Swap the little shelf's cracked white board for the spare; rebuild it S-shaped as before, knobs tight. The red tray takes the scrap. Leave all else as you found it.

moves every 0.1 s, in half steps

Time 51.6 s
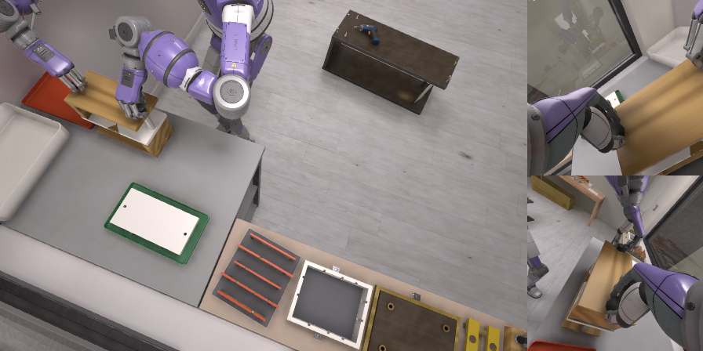C570 R361683393500600500581500441027t516527624i521568625m504570626r487564622e342639477 L411683370500600500540500592027t515474624i521433626m503432626r487440621e485651356

R499504498501570502500t500497500i500503500m500503500r500504500 L503502501500570500500t500503500i500496500m500496500r500496500
R502502499501598502500t500490500i500510500m500507500r500512500 L504500500500598500500t500509500i500492500m500492500r500488500
R504498499500608500500i500510500m500506500 L505500502502610499500t500510500i500493500r500487500
R506498498499608498500m500504499 L504500500503610501500t500507500m500496499r500488500
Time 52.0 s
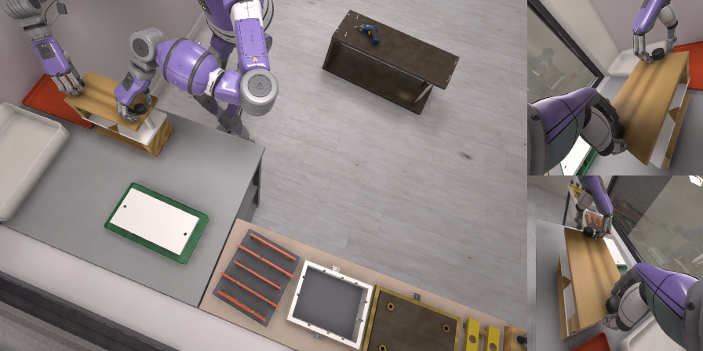C570 R361683393500600501527501404043t516519624i521578625m504576626r487575622e340637487 L412684371502600500588498547043t515482625i521425626m503424626r487427622e501646356

R503500497497612499500i500501500 L502500499503612501500t500502500
R502500495498610501500i500497500 L501498497501610502500
R500498494498610501500 L501498497501610504500
R498498494500610500500t499500500 L503500497503608503500
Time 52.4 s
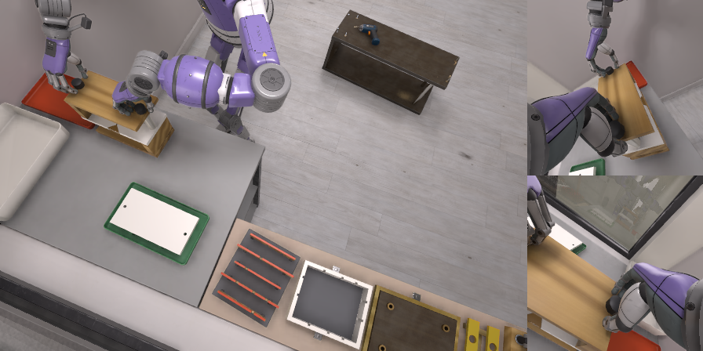C570 R362683392501600500453501411044t516517624i521576625m504577625r487576622e341637485 L413684370501600500596499472044t515483624i521424626m503424625r487423622e509643357

R499498496501610502500 L501498497503608501500
R497500497501612502500 L501498497501612502500
R497500497501610502500 L499500498501608502500
R497500497501606502500t500503500i500497500m500498500r500497500 L499500498500604500500t500496500i500504500m501503500r500503500
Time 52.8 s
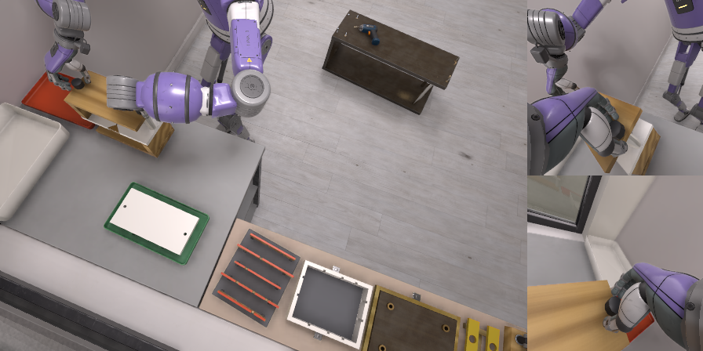C570 R361683391501600499405500469044t515517624i521576625m504577625r487576622e346640468 L413684370500600501550501413044t515483624i521424626m503424625r487423622e496646355

R500500500503568501500t500508500i500492500m500492500r500491500 L499500498500568500500t500490500i500509500m501508500r500508500
R501502502t500512500i500488500m500488500r500487500 Lt500487500i500513500m500512500r500512500
R501500502503502501500t500511500i500489500m500488500r500494500 L503500501497502499500t500497500i500502500m500502500r500507500
R501500502500490500500t500503500i500498500m500499500r500496500 L501500502497490499500t500495499i500503499m500500499r500506500
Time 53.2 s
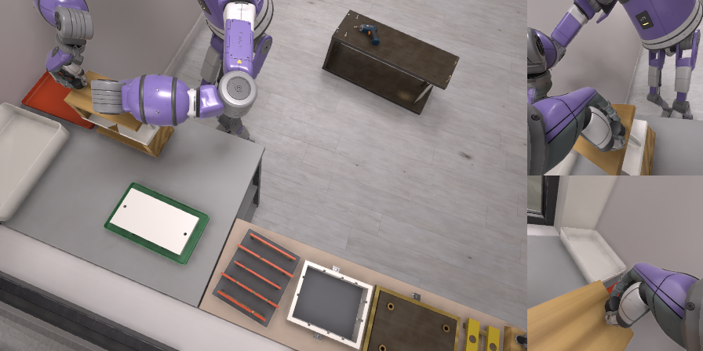C570 R361683391500600500401500488025t515526625i521566626m504566626r487566622e350642460 L413683370500600500532500405028t515474625i521432626m504432625r487433622e488647355

R500500500500456500500t501508498i499497499m500500499r500498500 L500500500499454498500t501489497i500506498m500500499
R503500501502418499500t501515495i499493497m500499498 L500500500500416500500t501484496i500510498m500505499r500505500
R501498504502396499500t501518494i499490497m500496498 L499496503500396500500t501492498i500507499m500504500
R500498504500390500500t500519494i500488496m500494498 L499496503498392501500t501491498i499509498
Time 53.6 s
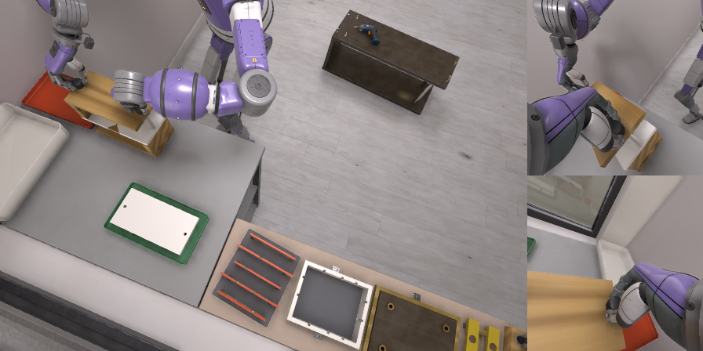C570 R362683392500600501423501437023t516529624i521566625m504568625r487563622e345641471 L413683370501600500579499438024t515472624i522433626m504432625r487438622e500646356

R500496504499390498500t500517495i500488497r500498500 L497498503500392500500t502488497i499510497m500504499
R500496504499388498500 L499498503500390500500t502485496i499511497m500505499
R498498505499390498500 L498498501501392502500t502483495i499512497m500505498
R498498505499392498500m501493498 L496498501499392503500t502482494i499512496
